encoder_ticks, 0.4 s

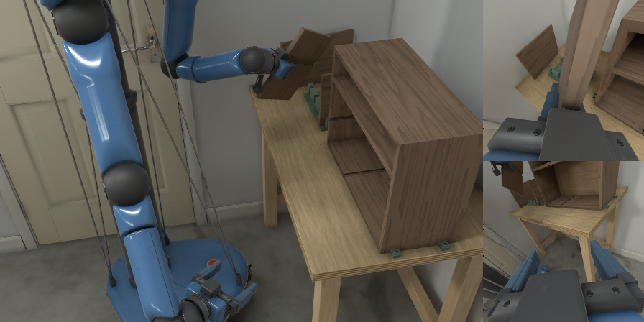R joints 42 31 29 59 -109 -125, 466 -317 138, 14 96 -26, 98 -17 -9, 94. L joints -8 -23 136 -63 -100 47, 310 380 317, 14 87 -48, 89 -32 -32, 19. Torso joints 795. Base. Camera 872 -965 1104, -38 68 -63, 89 46 -5
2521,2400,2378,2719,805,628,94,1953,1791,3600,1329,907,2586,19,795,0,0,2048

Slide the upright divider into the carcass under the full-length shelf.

2521,2402,2373,2718,806,626,94,1694,1769,3447,1181,852,2913,0,795,0,0,2048
